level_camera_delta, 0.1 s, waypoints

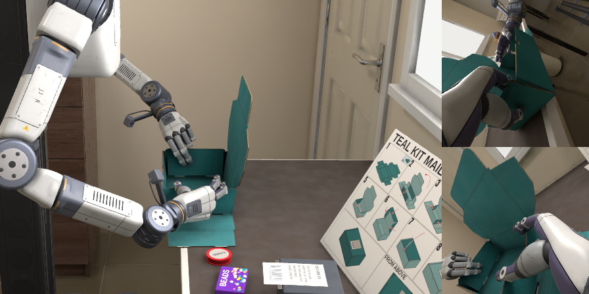R -35 640 1453, -8 8 99, 99 -11 9, 81, tips 20 2 126, 24 97 126, 8 99 126, -10 42 59, -21 41 53. L -71 671 1683, 52 82 -23, -7 31 95, 16, tips 14 -33 123, 23 -64 125, 6 -64 125, -11 -43 56, -22 -42 51. Base. Camera 720, 1 35 94, 100 -3 0

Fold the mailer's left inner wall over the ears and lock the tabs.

R501503500500500500502t495498499i500501500m499500500r500500500l501500501 L500502496509500501503t498501500i501497501m500496501r501501501l500500500 B500500500
